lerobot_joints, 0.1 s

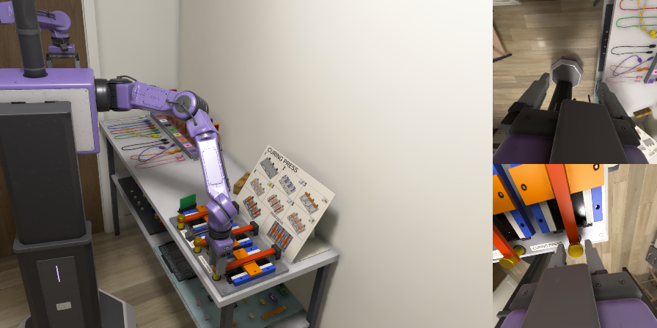R joints 76 135 -25 64 63 -57 -82, -409 -480 50, -1 1 -100, -98 -19 0, 38. L joints 142 -13 37 68 13 -89 67, 515 -46 374, 0 0 -100, 0 -100 0, 94. Torso joints 832. Base. Camera -1299 -196 923, 82 -32 -48, -32 -94 9
{"right_j1.pos": 75.8, "right_j2.pos": 134.8, "right_j3.pos": -24.7, "right_j4.pos": 64.1, "right_j5.pos": 62.7, "right_j6.pos": -57.2, "right_j7.pos": -81.8, "right_grip.pos": 41, "left_j1.pos": 142.3, "left_j2.pos": -12.9, "left_j3.pos": 36.9, "left_j4.pos": 67.7, "left_j5.pos": 12.7, "left_j6.pos": -89.2, "left_j7.pos": 66.7, "left_grip.pos": 100, "t1.pos": 832.4, "forward.pos": 0.0, "left.pos": 0.0, "turn_left.pos": 0.0}

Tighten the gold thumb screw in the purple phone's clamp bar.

{"right_j1.pos": 74.2, "right_j2.pos": 137.2, "right_j3.pos": -19.9, "right_j4.pos": 64.4, "right_j5.pos": 57.2, "right_j6.pos": -55.2, "right_j7.pos": -118.7, "right_grip.pos": 41, "left_j1.pos": 142.3, "left_j2.pos": -12.9, "left_j3.pos": 37.0, "left_j4.pos": 67.8, "left_j5.pos": 12.7, "left_j6.pos": -89.2, "left_j7.pos": 66.7, "left_grip.pos": 100, "t1.pos": 832.4, "forward.pos": 0.0, "left.pos": 0.0, "turn_left.pos": 0.0}
